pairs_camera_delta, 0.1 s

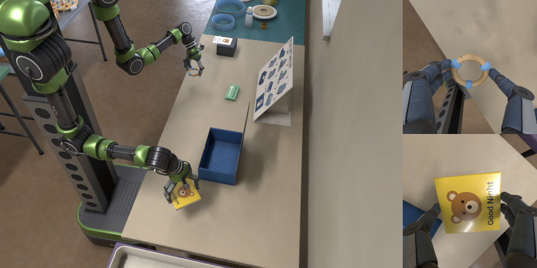R -73 232 1289, 5 76 65, -90 32 -31, 105, tips 0 -61 146, 12 61 147, -12 61 147. L -40 -356 1812, 0 64 77, 73 52 -44, 65, tips 0 43 145, 12 -40 147, -12 -40 146. Base. Camera 1243, -1 -66 -75

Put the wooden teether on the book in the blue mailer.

R: position x=+42 y=-46 z=+32 rotation rx=+1.3 ry=-6.7 rz=-7.4 grip=-15 thumb thumb_x=+0 thumb_y=+9 thumb_z=+2 index index_x=+0 index_y=-9 index_z=+1 middle middle_x=+0 middle_y=-8 middle_z=+1 | L: position x=-1 y=+0 z=+0 grip=-15 thumb thumb_x=+0 thumb_y=-12 thumb_z=-1 index index_x=+0 index_y=+9 index_z=-1 middle middle_x=+0 middle_y=+9 middle_z=-1 | base forward=+0 left=+0 turn_left=+0.0
